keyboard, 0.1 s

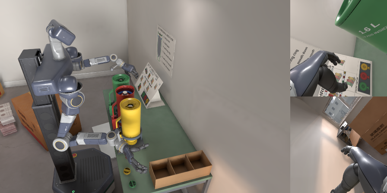R 27 850 676, 100 1 -6, -6 6 -100, 96, tips 16 -26 115, 21 120 115, 4 120 116, -12 121 113, -28 116 94. L -90 875 1565, 43 89 17, -78 27 57, 63, tips 15 -8 124, 24 -85 125, 6 -86 125, -10 -40 66, -21 -39 59. Base. Camera 1779, 1 57 82, 100 -2 0

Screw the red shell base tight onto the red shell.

L> a2 f15 w21 k1 q6 l1 x1
